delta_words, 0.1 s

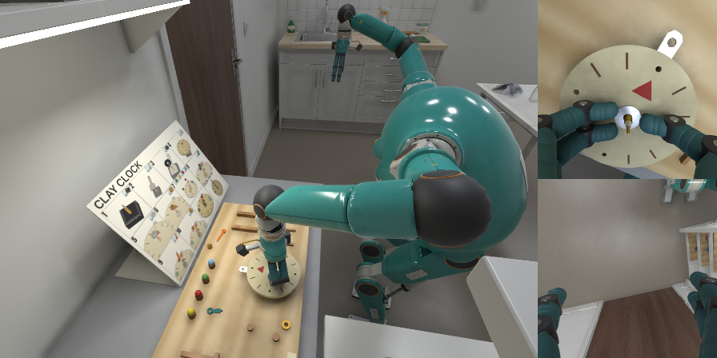R 312 382 1286, 0 100 0, -37 0 -93, 126, tips 0 -75 146, 12 74 147, -12 74 147. L -4 604 406, 1 100 0, -27 0 96, 19, tips 0 20 130, 12 -16 130, -12 -16 131. Base. Camera 645, -2 61 80, 100 3 0

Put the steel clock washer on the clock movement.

L right 0 open 7t500503500i500497500m500497500 B500500500
